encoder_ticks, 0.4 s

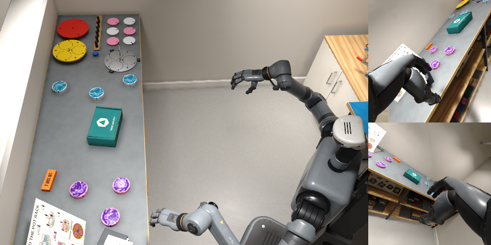R joints 30 61 4 129 63 -82 26, 558 -247 1202, 30 11 -95, 89 33 32, 62, tips 17 7 124, 27 86 125, 6 86 124, -16 86 121. L joints 1 61 20 118 55 -79 22, 534 469 1067, 12 -1 -99, -98 -12 -12, 72, tips 17 -2 123, 28 -91 125, 6 -91 124, -17 -91 121. Torso joints 657. Base. Camera 267 933 2408, 27 -55 -79, -86 -50 5
2390,2743,2091,3513,2768,1113,2343,62,17,7,124,27,86,125,6,86,124,-16,86,121,2056,2745,2273,3386,2669,1153,2303,72,17,-2,123,28,-91,125,6,-91,124,-17,-91,121,657,0,0,2048

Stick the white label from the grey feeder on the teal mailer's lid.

2391,2743,2091,3510,2770,1111,2339,62,17,7,124,27,87,125,6,86,124,-16,86,121,2100,2797,2313,3212,2699,1156,2222,72,17,-2,123,28,-91,125,6,-91,124,-17,-91,120,657,0,0,2048
